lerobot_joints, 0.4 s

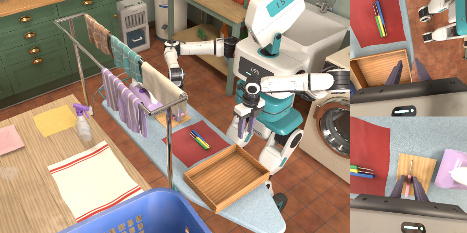R joints 85 46 -79 103 -92 98 61, 458 -213 899, 0 -1 -100, -6 -100 1, 31. L joints 144 35 -128 112 -50 76 139, 389 170 1018, 0 0 -100, -99 12 0, 44. Torso joints 307. Base. Camera 1356 843 2102, -49 -58 -66, -76 65 -1
{"right_j1.pos": 84.9, "right_j2.pos": 45.9, "right_j3.pos": -78.7, "right_j4.pos": 103.4, "right_j5.pos": -92.0, "right_j6.pos": 98.5, "right_j7.pos": 60.7, "right_grip.pos": 24, "left_j1.pos": 144.1, "left_j2.pos": 35.0, "left_j3.pos": -128.4, "left_j4.pos": 111.6, "left_j5.pos": -50.4, "left_j6.pos": 75.8, "left_j7.pos": 139.5, "left_grip.pos": 34, "t1.pos": 307.3, "forward.pos": 0.0, "left.pos": 0.0, "turn_left.pos": 0.0}

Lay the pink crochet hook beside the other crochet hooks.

{"right_j1.pos": 85.0, "right_j2.pos": 45.9, "right_j3.pos": -78.7, "right_j4.pos": 103.4, "right_j5.pos": -91.9, "right_j6.pos": 98.5, "right_j7.pos": 60.7, "right_grip.pos": 18, "left_j1.pos": 144.1, "left_j2.pos": 35.1, "left_j3.pos": -128.4, "left_j4.pos": 111.6, "left_j5.pos": -50.4, "left_j6.pos": 75.8, "left_j7.pos": 139.5, "left_grip.pos": 34, "t1.pos": 307.3, "forward.pos": -0.1, "left.pos": 0.0, "turn_left.pos": 0.0}
